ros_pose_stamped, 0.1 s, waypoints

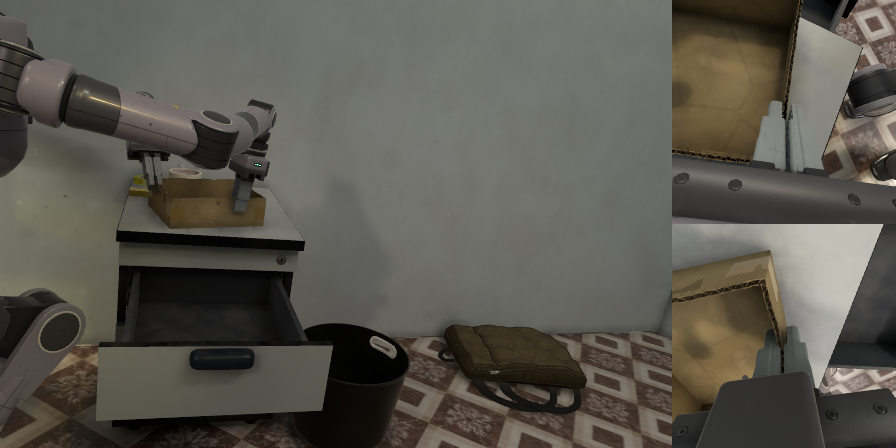R 513 -337 594, -11 7 -99, -48 -88 -1, 7. L 447 -139 607, -32 -59 -74, -88 48 0, 7. Camera -442 -1062 919, 86 43 -27, 48 -87 15
right_pose: {position: {x: 0.5128, y: -0.3369, z: 0.5940}, orientation: {x: -0.967, y: 0.248, z: 0.061, w: 0.019}}
right_gripper: {position: 0.0070}
left_pose: {position: {x: 0.4471, y: -0.1392, z: 0.6067}, orientation: {x: 0.475, y: -0.804, z: 0.183, w: 0.307}}
left_gripper: {position: 0.0068}

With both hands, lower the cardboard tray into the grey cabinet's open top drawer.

right_pose: {position: {x: 0.5057, y: -0.3399, z: 0.6156}, orientation: {x: -0.968, y: 0.242, z: 0.058, w: 0.019}}
right_gripper: {position: 0.0043}
left_pose: {position: {x: 0.4411, y: -0.1414, z: 0.6294}, orientation: {x: 0.471, y: -0.806, z: 0.182, w: 0.310}}
left_gripper: {position: 0.0052}
